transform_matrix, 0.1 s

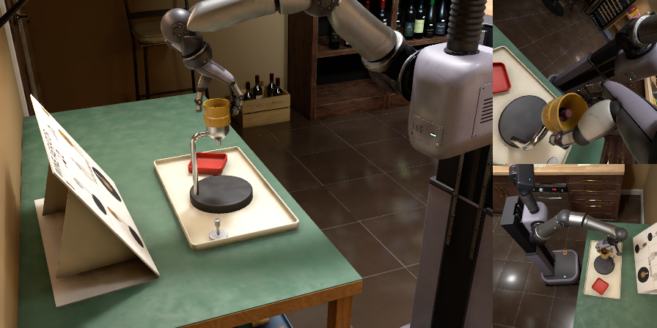R 482 -276 233, 14 -3 -99, -97 21 -14, 64, tips 13 1 105, 18 78 105, 4 77 106, -11 78 102. Base. Camera 978 755 666, -43 -78 -45, -87 49 -3
matrix: -0.217 -0.967 0.135 0.482 -0.976 0.215 -0.032 -0.276 0.002 -0.139 -0.990 0.233; gripper: 0.064; thumb: 0.013 0.001 0.105; index: 0.018 0.078 0.105; middle: 0.004 0.077 0.106; ring: -0.011 0.078 0.102
base: 0.000 0.000 0.000

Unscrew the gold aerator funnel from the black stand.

matrix: -0.219 -0.966 0.135 0.482 -0.976 0.217 -0.030 -0.276 0.000 -0.139 -0.990 0.233; gripper: 0.063; thumb: 0.013 0.002 0.105; ring: -0.011 0.077 0.102
